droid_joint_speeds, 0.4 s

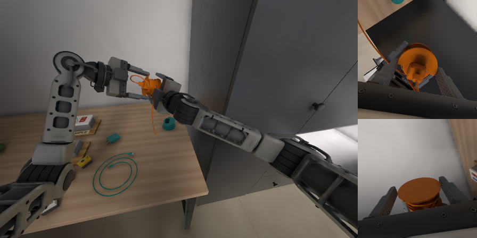R joints 60 15 -67 97 -7 -42 1, 585 92 420, 84 54 -3, -27 36 -89, 89. L joints 48 20 -7 96 -112 87 98, 563 124 438, 47 -76 -45, 68 -2 73, 79. Torso joints 444. Base. Head 0 39. Camera 126 0 629, 78 0 -62, 0 -100 0

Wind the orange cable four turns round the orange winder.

[-0.27, -0.13, 0.13, -0.05, -0.64, 0.04, 0.22, 0.19, -0.04, -0.25, 0.24, 0.02, -0.23, 0.21, 1.99, 0.38, 0.002, 0.000, 0.000, 0.000, 0.00, 0.00]
